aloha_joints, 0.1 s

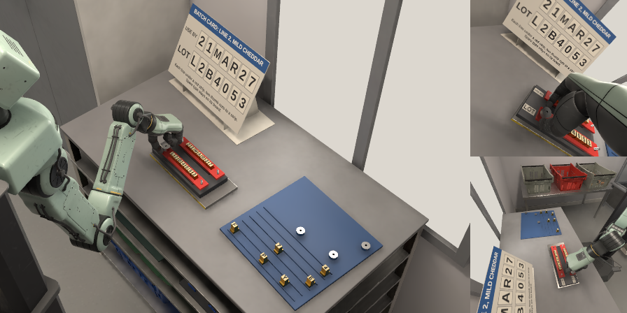R joints -7 12 115 -19 -94 26, 612 19 853, 0 0 -100, 90 -43 0, 17, tips 19 31 149, 20 80 151, 8 54 77, -13 51 69. Torso joints 587. Camera -517 -743 2249, 62 28 -73, 42 -91 0
[-0.130, 0.203, 2.006, -0.334, -1.640, 0.449, 0.15, 0.019, 0.031, 0.149, 0.020, 0.080, 0.151, 0.008, 0.054, 0.077, -0.013, 0.051, 0.069, 0.587]

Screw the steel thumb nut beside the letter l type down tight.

[-0.148, 0.212, 1.994, -0.344, -1.642, 0.464, 0.13, 0.019, 0.032, 0.149, 0.020, 0.080, 0.150, 0.008, 0.053, 0.083, -0.013, 0.048, 0.077, 0.587]
